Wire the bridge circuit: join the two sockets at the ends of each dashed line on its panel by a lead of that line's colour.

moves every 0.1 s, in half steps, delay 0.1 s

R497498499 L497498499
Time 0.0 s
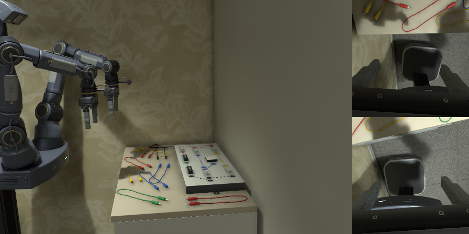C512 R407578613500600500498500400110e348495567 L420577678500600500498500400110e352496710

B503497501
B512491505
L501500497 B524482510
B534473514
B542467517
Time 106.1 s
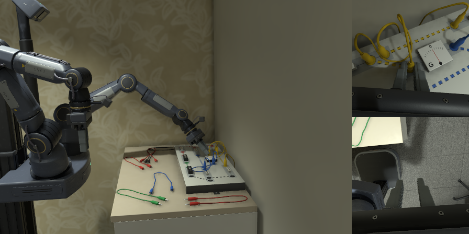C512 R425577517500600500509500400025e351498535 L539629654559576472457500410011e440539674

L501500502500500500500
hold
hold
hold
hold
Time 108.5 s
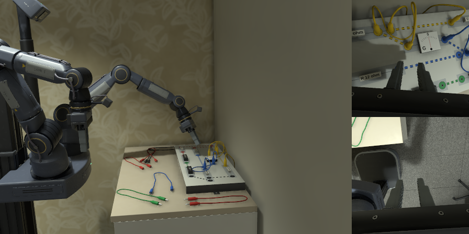C512 R425577517500600500509500400025e351498535 L525617658541587474481480404025e433526668

L430482514490478531500
L430484514490478531500
L427486514490478531500
L429492512489478530500e483482497
L429494512489478530500
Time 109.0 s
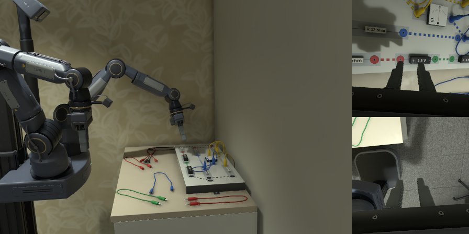C512 R425577517500600500509500400025e351498535 L507612662521594472509469405025e427518667

L429498512490478531500
L427500514490478531500
L427504514489478530500
L429504512489478530500
L430508511490478531500
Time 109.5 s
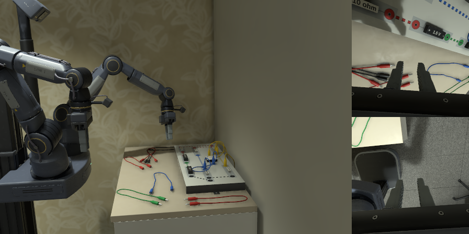C512 R425577517500600500509500400025e351498535 L488612665502593464537466413025e423514668

L430512511490478531500
L431514513490478531500
L436516512489478530500
L437520511489478530500
L439524510489478530500e515516511
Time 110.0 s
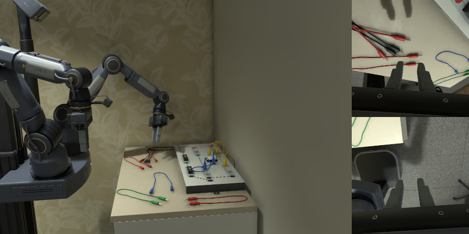C512 R425577517500600500509500400025e351498535 L470615668485587454563472427025e422514672

L444528509490478531500
L450530508490478531500
L454534507489478530500
L460538505489478530500
L472538505489478527500
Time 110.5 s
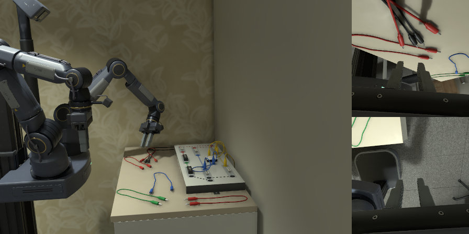C512 R425577517500600500509500400025e351498535 L456623670473576441582486444025e427520677

L483534504491482523500
L489528502494486519500
L494518499496492512500
L497510499497496507500
hold
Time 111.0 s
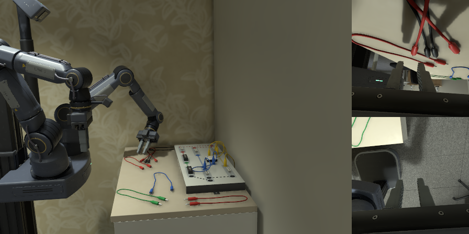C512 R425577517500600500509500400025e351498535 L452631671468565431591500458025e434530681

hold
hold
L497510499
L496522498
L497530499499502498500
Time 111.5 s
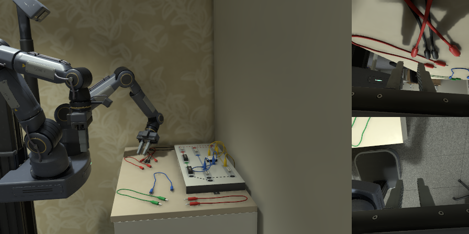C512 R425577517500600500509500400025e351498535 L452633670468565431591501458025e435532681

L498528501
L498520501500502500500
L497514499
hold
hold
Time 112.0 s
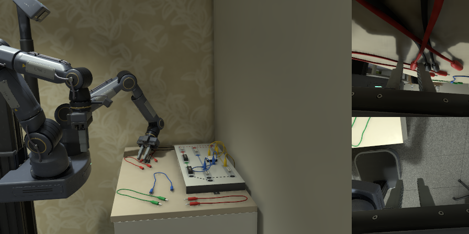C512 R425577517500600500509500400025e351498535 L452639670467564431590500457025e437537682

L497502499502500499475
hold
hold
hold
hold
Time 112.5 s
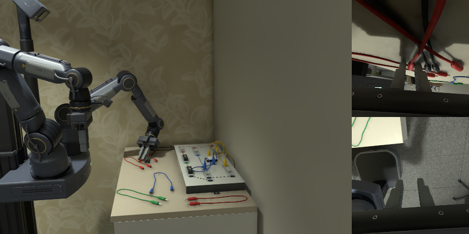C512 R425577517500600500509500400025e351498535 L452639670467565431590500457012e437536682

hold
L497496499
L498476501507504495500
L500450500514508493500e477446467
L501422502521510488500e460422455
L501406504524512486500
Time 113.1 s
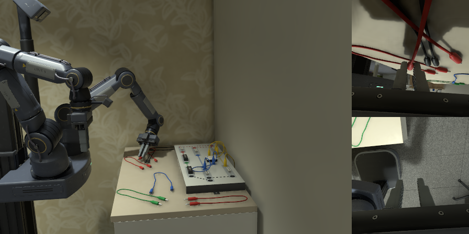C512 R425577517500600500509500400025e351498535 L452634670467569436589500454011e434530679

L500398510528514484500
L498400516528516484500
L497402521529516483500
L498408526528514481500
L497410531528514481500
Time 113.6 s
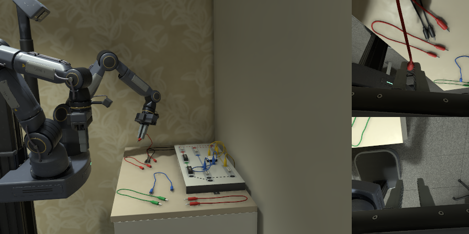C512 R425577517500600500509500400025e351498535 L452609674472587459582500443011e415508669

L496414537527516479500e418456490
L495420539525516480500
L495424542524514479500
L494428548526514478500
L492432549525516476500
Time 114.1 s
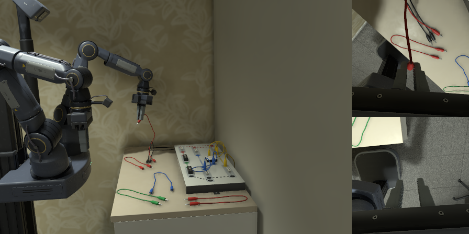C512 R425577517500600500509500400025e351498535 L452586683487598485574500433011e392496668

L492436549525516476500
L491436550524516474500
L489440551524514474500
L489442551522514475500
L491444550521514474500
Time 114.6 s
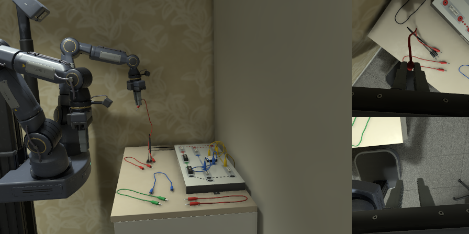C512 R425577517500600500509500400025e351498535 L450569696509599507564500423011e368494682

L491444547520514472500
L490442546521516471500
L491442540520514472500
L492452527516510477500e461542549
L492460517512508482500
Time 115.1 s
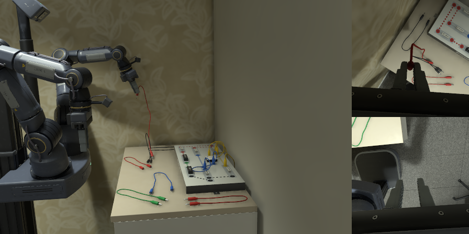C512 R425577517500600500509500400025e351498535 L447554708536591522552500415011e349507708

L495466513509508484500
L495468511508508487500
L496470508507506488500
L495474503507504488500
L496476501505504489500
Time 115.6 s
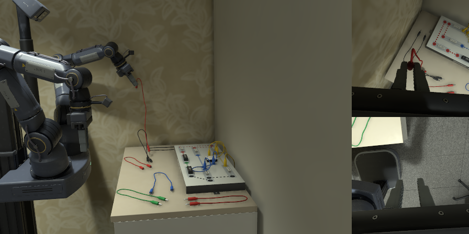C512 R425577517500600500509500400025e352498535 L446545712550583526546500411011e343514714

L497476502505506489500
L497478502503504491500
L497482499504504492500e495514511
L499488498
hold
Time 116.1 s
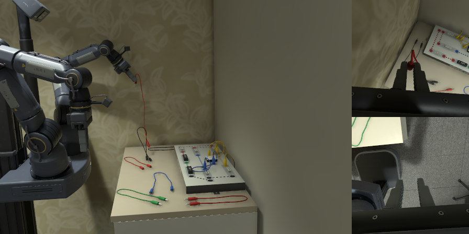C512 R425577517500600500509500400025e351498535 L445539712558577527543500409011e340518717

hold
hold
hold
hold
L499500498
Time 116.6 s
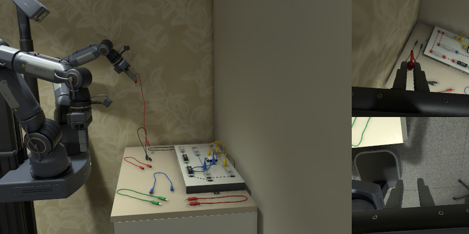C512 R425577517500600500509500400025e351498535 L445539712558576527542500409011e340519717

hold
L499500498
hold
hold
hold
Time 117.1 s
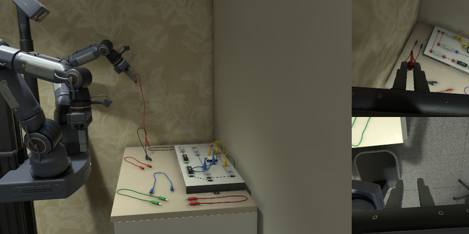C512 R425577517500600500509500400025e351498535 L445539712558576527542500409011e340519717

hold
hold
L498474501
L499448503
L499442506
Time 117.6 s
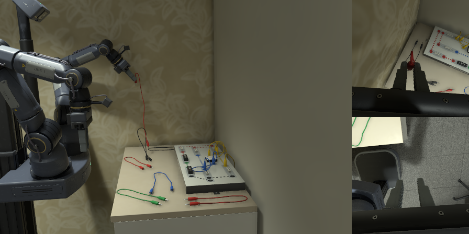C512 R425577517500600500509500400025e351498535 L445537713558576527542500409011e340518717

L498444508
L500448510e515490494
L500450510e517490496
L498456508
L497462507
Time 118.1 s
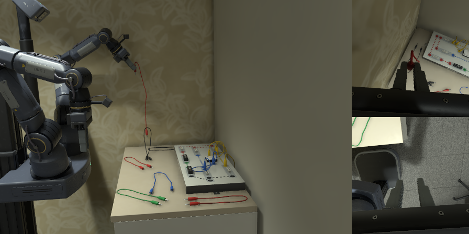C512 R425577517500600500509500400025e351498535 L445523715558577527542500409011e344515714

L499466506
L501466504
L499470503
L498474501
L498484501
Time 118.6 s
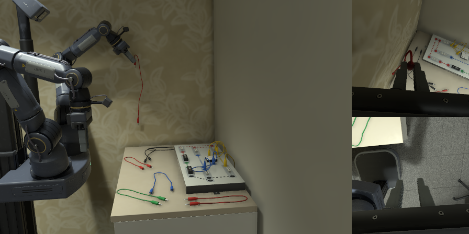C512 R425577517500600500509500400025e351498535 L445514716558577527542500409011e346511712

hold
hold
hold
hold
hold
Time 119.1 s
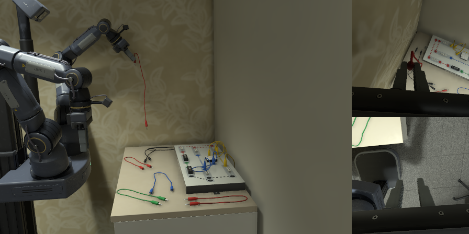C512 R425577517500600500509500400025e351498535 L445512716558576527542500409011e347511711

hold
hold
hold
hold
hold
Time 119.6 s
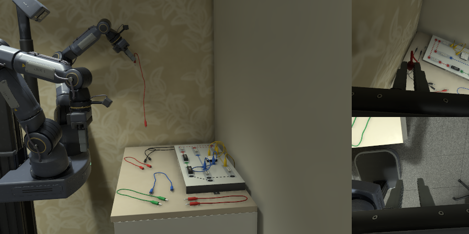C512 R425577517500600500509500400025e351498535 L445512716558576527542500409011e347511711

hold
hold
hold
hold
hold
